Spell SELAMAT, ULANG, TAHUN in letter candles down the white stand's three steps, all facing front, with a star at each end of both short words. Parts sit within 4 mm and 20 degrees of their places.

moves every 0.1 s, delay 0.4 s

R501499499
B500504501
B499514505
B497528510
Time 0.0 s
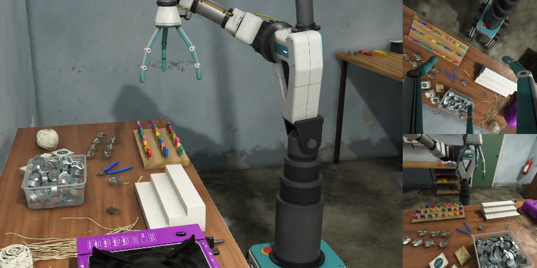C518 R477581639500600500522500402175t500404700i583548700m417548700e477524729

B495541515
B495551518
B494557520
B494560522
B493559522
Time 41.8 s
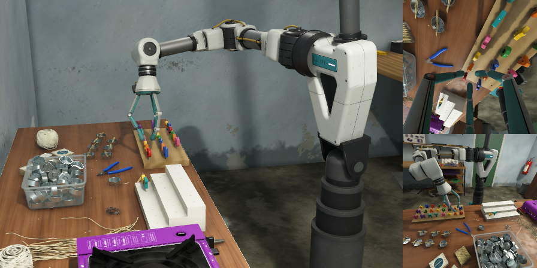C518 R458640664503594466599502515030t500479700i518510699m482510699e533564734

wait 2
R502510499500507500500t500504499i498499500m502499500
R502522498500514500500t500506499i496498500m504498500
R503527499500513500500t500505500
R502523499t500504500i497498500m504498500
R501514499t500504500i497498500m504498500
R501506499t500501500i497498500m504498500
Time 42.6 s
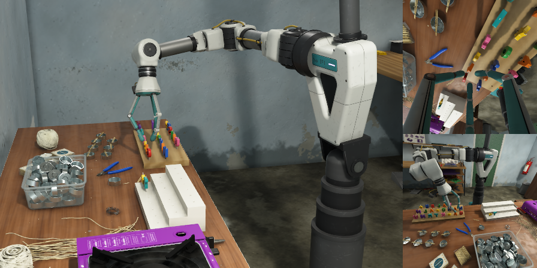C518 R458641664502594466599502514029t500479700i518510699m482510699e533564734

Rt500499500i497498500m504498500
Ri497498500m504498500
Ri497498500m504498500
Ri497498500m504498500
Ri496498500m504497500
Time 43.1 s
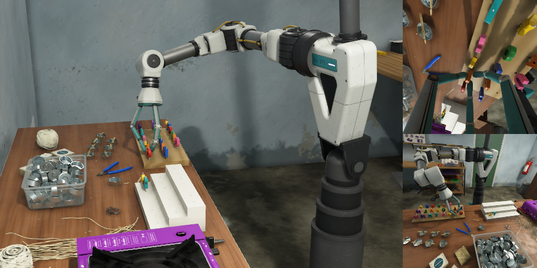C518 R458649664499594466600502502015t500485699i512507699m489507699e534565735

Rm504497500
Ri496498500m500499500
Ri496498500
Ri496497500
Rt500504499i496497498m507496498
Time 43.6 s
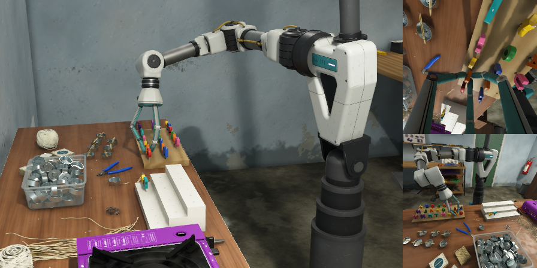C518 R458649664499594466600502502008t500484699i507504699m494504700e534565735

R501496499t500508497i491494495m512493495
R501491499t500512496i487492493m516491493
R501483499
R502473498
R502466494500498500500t500510497
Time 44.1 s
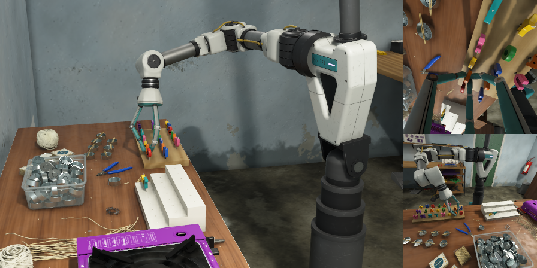C518 R458649664499594466600502502006t500484699i505503700m495503700e534565735

R502464488500492500500
R502467481500483500500
R501472475500474500500
R501479470500466500500e463492480
R500484466500461500500
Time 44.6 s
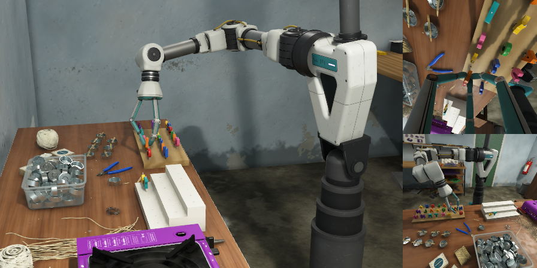C518 R458642663498594466600503503004t500485699i504503699m496502699e535564735

R500488463500459500500
R501492462500458500500
R501495461500458500500
R501497460500458500500e457494460
R501498459500458500500e459491457
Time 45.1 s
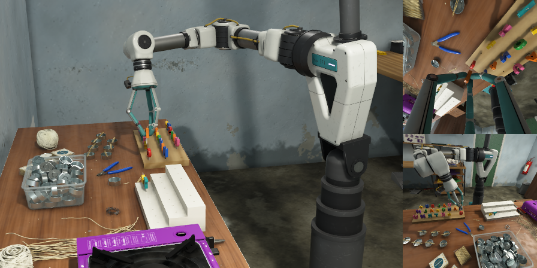C518 R459631652513594468589503545004t500485699i504503699m496502699e520561726

R501498458500458500500e461492454
R502498458500458501500
R503499458500458501500
R503499457500458500500
R503499457500458500500
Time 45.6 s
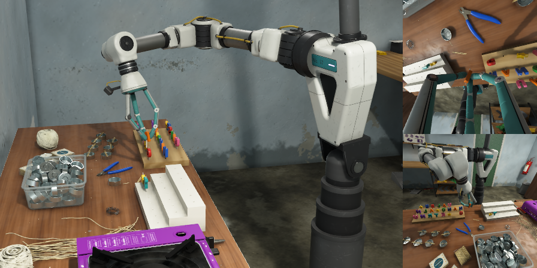C518 R460630638528594480552502586004t500485699i504503699m496502699e505559713

R503499457500458500500
R504498456500458500500
R505498456500458500500e481494446
R505498456500458500500e484493446
R506499457500458501500e487493447
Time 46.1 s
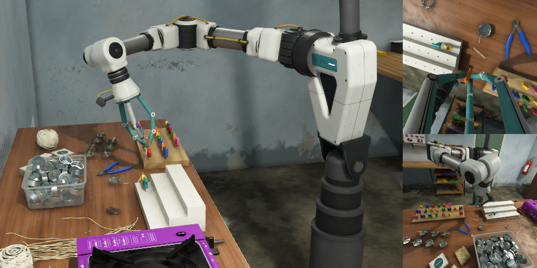C518 R460630621534594501492502600004t500485699i504503699m496502699e490556691

R506499457500458501500e490494448
R507499457500458500500
R508499456500458500500
R508502457499458500500
R508506458499458500500
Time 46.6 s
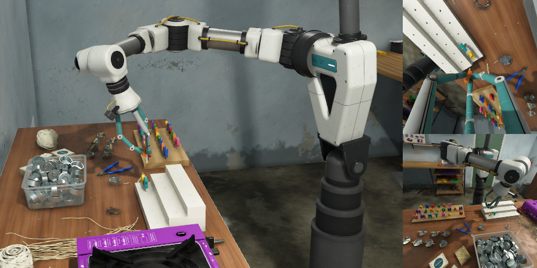C518 R461630602526594522431502572004t500485699i504503699m496502699e481553664

R508513463500459500500
R508521470500461500500
R507526480500466500500
R505526489500474500500
R503520496500483500500
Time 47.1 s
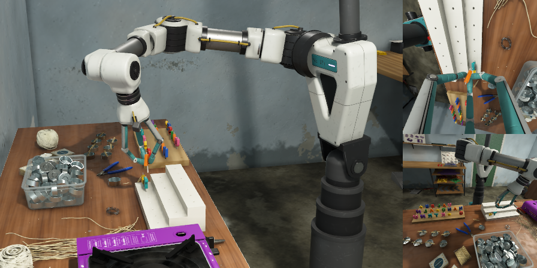C518 R463631587511594533403503524004t500485699i504503699m496502699e480552648

R502513499
R501507500
hold
hold
hold
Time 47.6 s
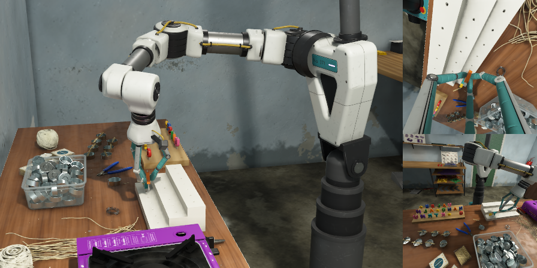C518 R464641578495594535402503479004t500485699i504503699m496502699e480555640

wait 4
R502500500500500501500
R502503501500500503500
R502505501501500505500
R501505501501500505500
R501505500
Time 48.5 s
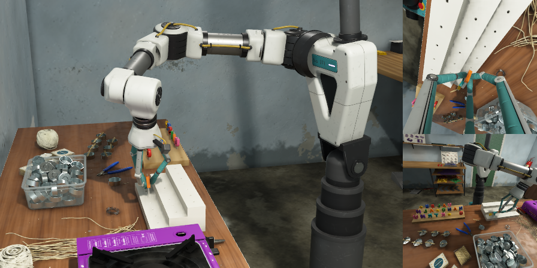C518 R463643579494594534403503476004t500485699i504503699m496502699e480556640

R501505500
R502505500
R501504500
R501504500
R501504500
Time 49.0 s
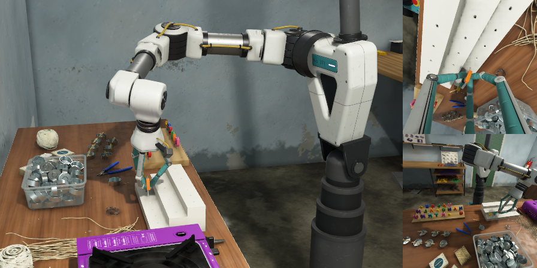C518 R463645579490593535403498476004t500485699i504503699m496502699e480556640

R501504499
R501503499
hold
hold
hold
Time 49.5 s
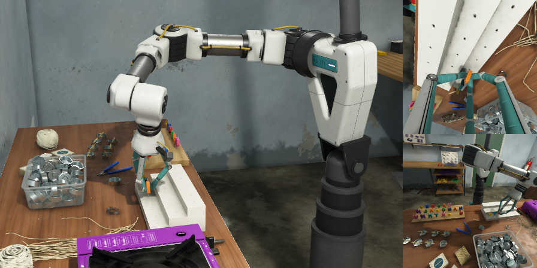C518 R463647579489593535403498476004t500485699i504503699m496502699e480557640

Rt500507498i491495496m510494496
Rt500502499i497499499m503498499
Rt500499500i501500500m499500500
Rt500499500i501500500m499501500
Rt500498500i502501500m498501500
Rt500498500i502501500
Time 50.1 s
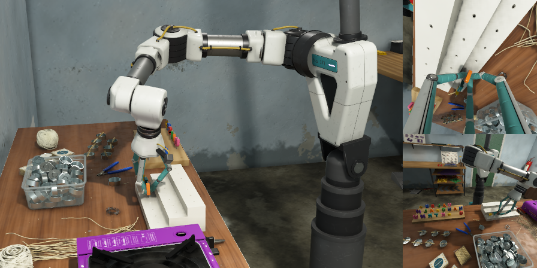C518 R463648579489593535403498476004t500485699i505503699m496502699e480558640

Rt500495500i506503500m494503500
Ri508505500m491505500
Rt500499500i507504500
Rt500499501
R502498500
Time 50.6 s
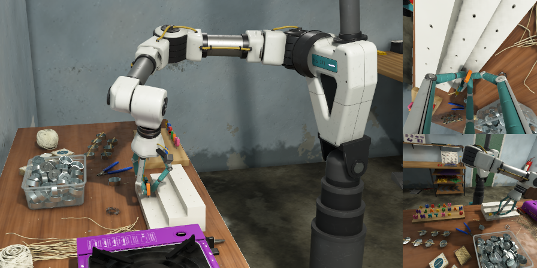C518 R463648579489593535403498476010t500482699i507504699m493504700e480558640

R502495500
R502492500t500498501
R501488499
R501487499t500501500
R501490499t500503500
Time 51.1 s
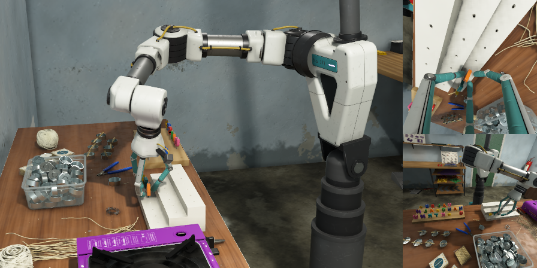C518 R463648579489593535403498476024t500480699i515509699m485509700e480558640

Rt500504499
hold
hold
hold
R501498500t500499500i501500500
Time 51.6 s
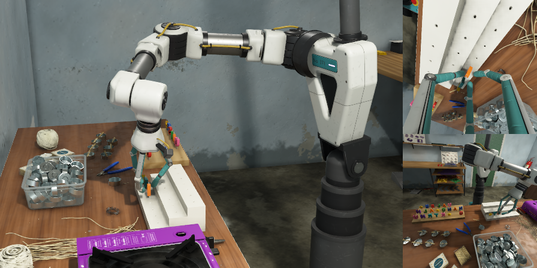C518 R463645579489593535403498476025t500480700i515509700m485509700e480556640

R501494500t500496500i503502500m497502500e500496500
R501488501e501491502
R501477506
R500468515
R499467531500505500500
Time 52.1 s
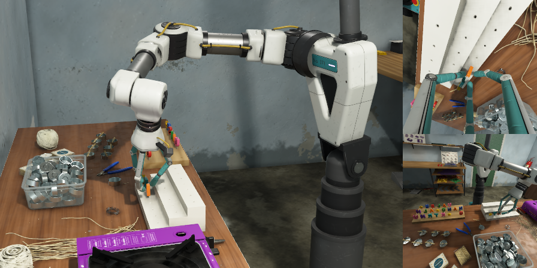C518 R463644579489593535403498476023t500482699i516509700m485509700e480556640

R497472545500511500500
R495481557500521499500
R494489563500529499500
R493495565500535499500
R493498566501538499500
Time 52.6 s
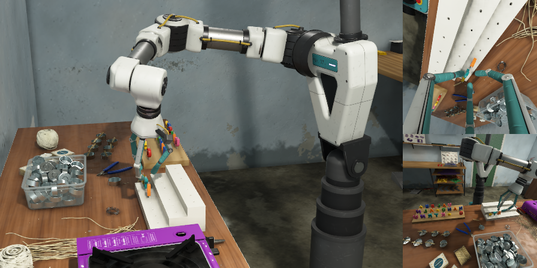C518 R463635584490593535403498477030t500478699i518511700m482511700e480550646

R494499567501539499500
R495499567500539499500e516507556
R495499567500540500500e520506557
R495498567500540500500
R496498568500540500500
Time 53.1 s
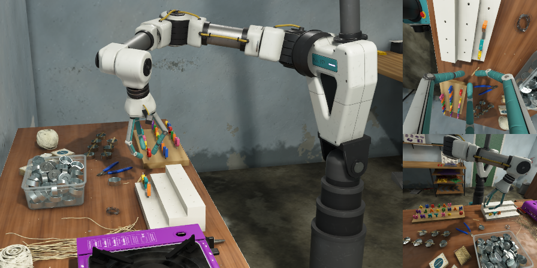C518 R461630610505593535402499518030t500478699i518511700m482511700e483550669

R496498568500539500500
R497498568500539500500
R497499568500539500500
R498499568500539500500
R499499568500540500500
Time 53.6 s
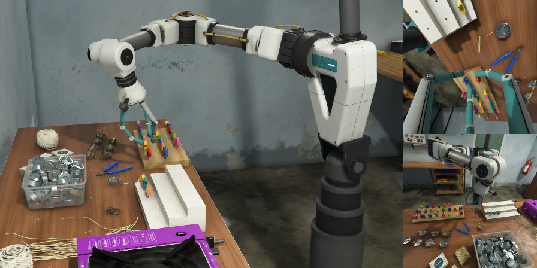C518 R460631638525593526428500570030t500478699i518511700m482511700e491553693

R499499568500540500500e537507538
R500498567500540500500
R500498567500539501500
R501498566500539501500
R501499566500539501500
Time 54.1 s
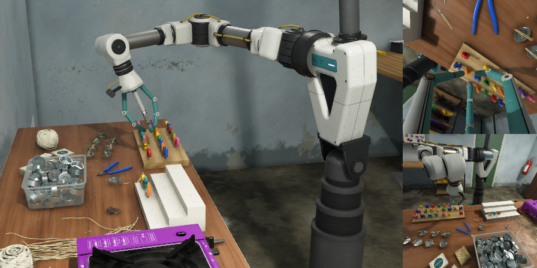C518 R459631669535594505484501599030t500478699i518511700m482511700e509558717

R501498566500539501500
R502499565501539500500
R502499565501539500500
R502499564501539501500
R502501562501539501500
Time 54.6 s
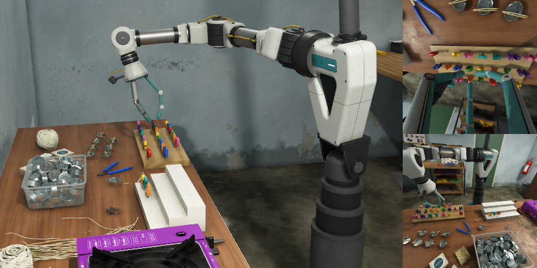C518 R458630693532594486536502593030t500478699i518511700m482511700e522561728

R503507554500538501500
R503514543500535501500
R503519526501528501500
R503519512501520501500
R503515503501511501500
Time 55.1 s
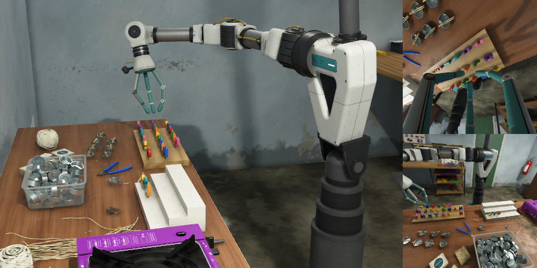C518 R457631723517594470585502553030t500478699i518511700m482511700e536564735

R502510499
R501504498500502500500
R501501498
hold
R502499499
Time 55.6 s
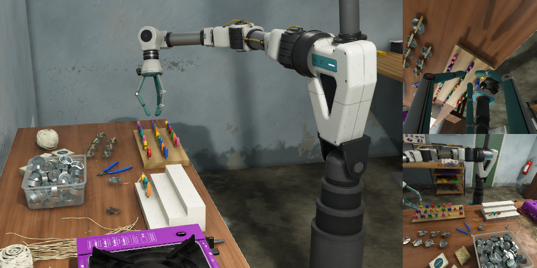C518 R457639732505594466597503522030t500478699i518511700m482511700e542565738

hold
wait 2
R502508499500503500500t500504500i496497500m505497500
R503518499500506500500
R503522499t500504500i496497500m505497500
R502518499t500504500i495498500m505497500
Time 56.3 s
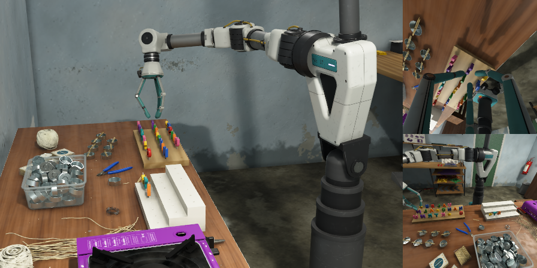C518 R457640731505594466598502521030t500478699i518511700m482511700e542565738

R502511498t500504500i495498500m505497500
Rt500504500i495498500m505497500
Rt500499500i496497500m505497500
R502499499i496497500m505497500
Ri496497500m506497499
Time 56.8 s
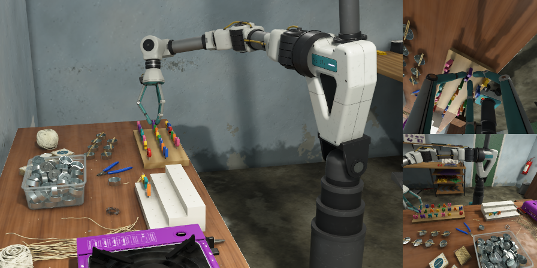C518 R457647731503594466599502516014t500485699i511507700m490506700e543566738

Ri495497500m504497499
Rt500502500i498499499
Rt500506498i493496496m508495496
Rt500511497i488493494m513493494
Rt500511496i486492494m515492493
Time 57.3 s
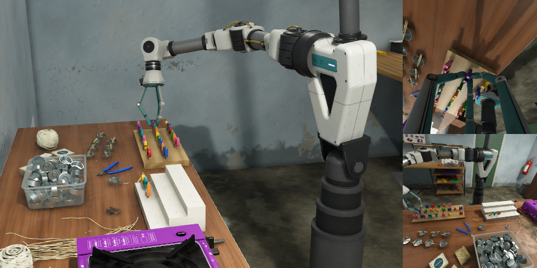C518 R457648731503594466599502516007t500483700i506503700m495503700e543566738

hold
hold
Rt500510497
R501497499
R501493499
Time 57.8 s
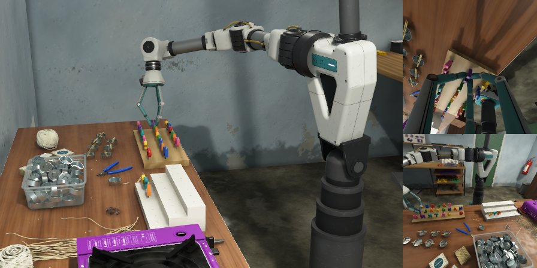C518 R457648731503594466599502516004t500485699i505503699m496503699e543566738

R501487499
R502475497
R502463493
R503456480500495500500
R503456466500490500500
R503465451500481500500
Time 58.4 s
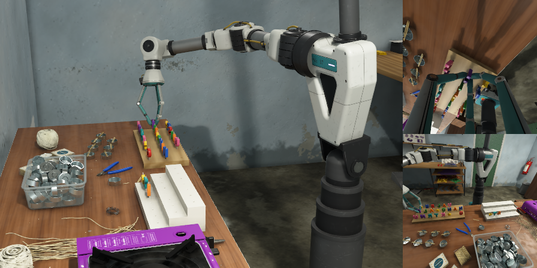C518 R457646731503594466599502516004t500485699i505503699m496503699e543566738

R503476441500473500500
R503487436500467500500
R503493434500464500500
R503497433500463499500
R503498432500462499500
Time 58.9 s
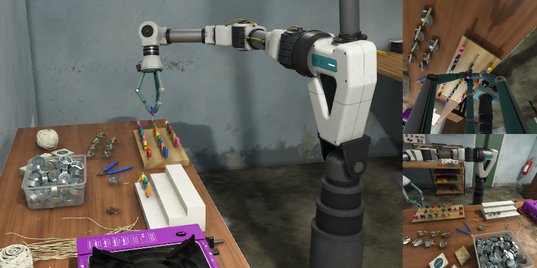C518 R457631722506594466597503526004t500485699i505503699m496503699e543565738

R502499431500462499500e460490478
R502498431499462500500e458486475
R503497431499463500500
R504498432499463500500
R504499431500463500500
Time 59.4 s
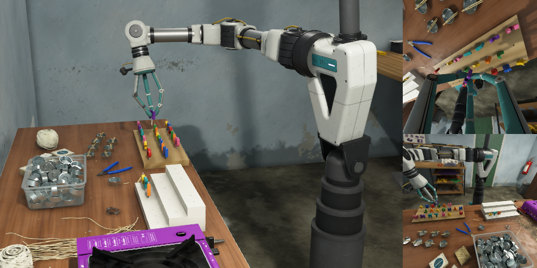C518 R459628695522594475571502570004t500485699i505503699m496503699e531563733

R504499430500463500500
R504498429499463500500
R505499429499462500500
R505499429499462500500e460492448
R505499429499463500500e462492444
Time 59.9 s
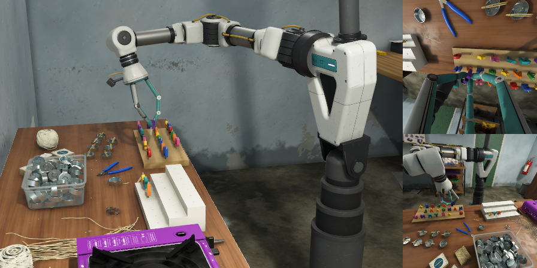C518 R460628664533594492518502598004t500485699i505503699m496503699e509557717

R506499429500463500500e465491440
R506498429500463501500
R507498428500463501500
R508498428499463500500
R508499429499463500500
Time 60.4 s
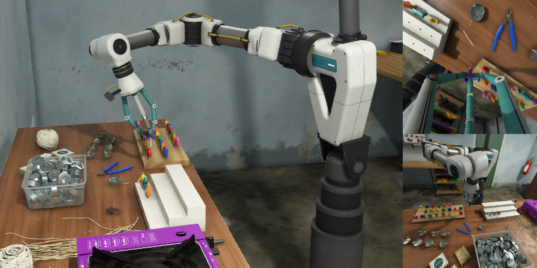C518 R461628635533594510463503593004t500485699i505503699m496503699e492553695

R508499429499463500500
R509499429500462501500e489495428
R509499429500462501500e494494429
R510502430500462501500e498496430
R510507433499463500500e502499436
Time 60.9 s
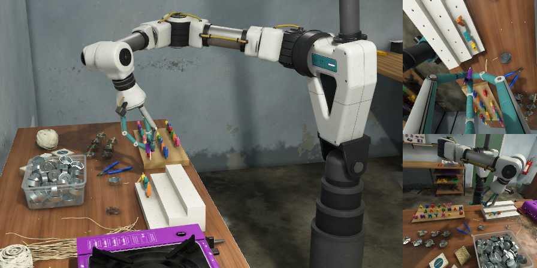C518 R463628606523594526420503560004t500485699i505503699m496503699e482551666

R509517446499465500500e503505448
R507526461500467500500
R505528478500473501500
R504525490500480500500
R502517497
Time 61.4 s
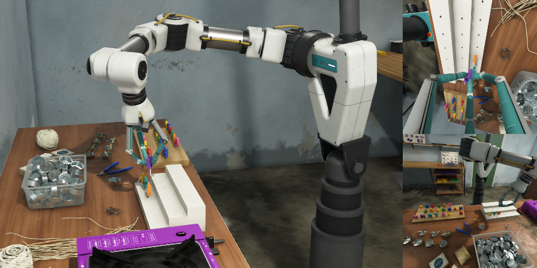C518 R465630577505594534400503508004t500485699i505503699m496503699e481550637

R502511500
hold
hold
hold
hold
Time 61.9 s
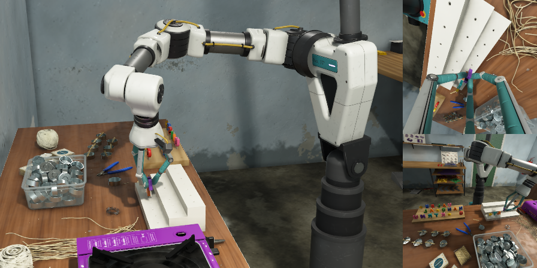C518 R466640569495594534403503477004t500485699i505503699m496503699e481554631

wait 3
R501500499501499502500
R502503500502499505500
R502505500503500507500
R502506500502500506500
R502506500
R502505499
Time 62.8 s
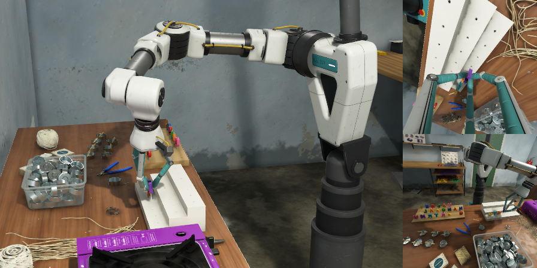C518 R466641570493594534403502476004t500485699i505503699m496503699e481554631

R502505499
R501505499
R501505500
R501505500
R501505500
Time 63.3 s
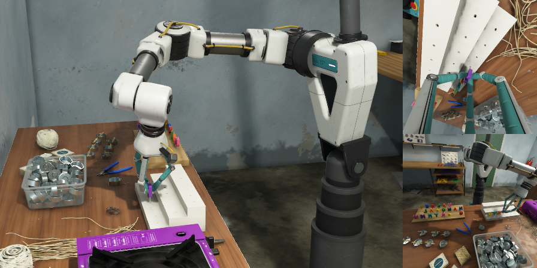C518 R466644570488592536403497476004t500485699i505503699m496503699e481554629

hold
hold
R501500499
hold
hold
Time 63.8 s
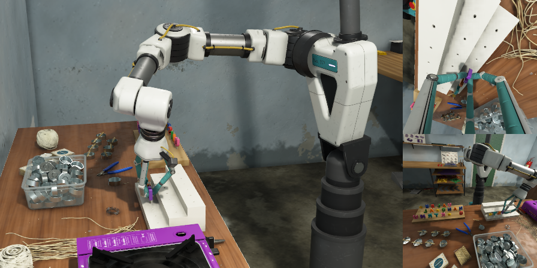C518 R466647570488592536403497476004t500485699i505503699m496503699e481556629

hold
Rt500506498i492495496m508495496
Rt500501500i499499500m501499500
Rt500499500i501500500m499500500
Rt500499500i501501500m499501500
